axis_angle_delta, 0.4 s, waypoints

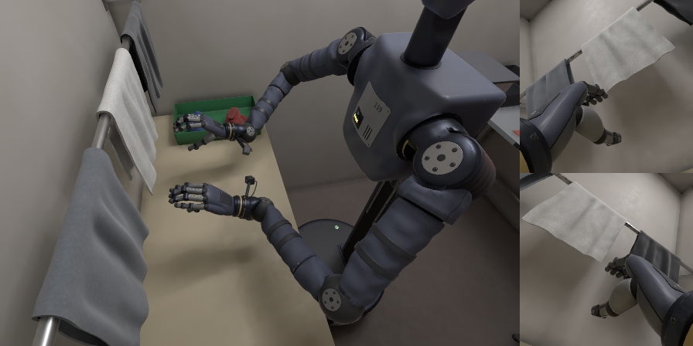R 613 -196 1026, 94 18 -28, 28 2 96, 78, tips 15 0 125, 21 93 125, 4 94 125, -12 94 122, -27 91 108. L 610 52 1022, 96 -7 -28, -28 -1 -96, 78, tips 15 0 124, 21 -93 125, 4 -93 125, -13 -94 122, -27 -92 108. Base. Camera 463 497 1636, -9 -64 -76, -99 14 0

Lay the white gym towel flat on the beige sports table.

right position: 0.7 4.1 2.2; rotation: 0.08 -0.99 0.06 15.3; gripper: 7.8; thumb: 0.0 0.0 0.0; index: 0.0 0.0 0.0; middle: 0.0 0.0 0.0; ring: 0.0 0.0 0.0; little: -0.1 0.3 -0.2
left position: 0.1 0.0 2.5; rotation: 0.03 -1.00 -0.09 15.6; gripper: 7.8; thumb: 0.0 0.0 0.0; index: 0.0 0.0 0.0; middle: 0.0 0.0 0.0; ring: 0.0 0.0 0.0; little: -0.1 -0.3 -0.2
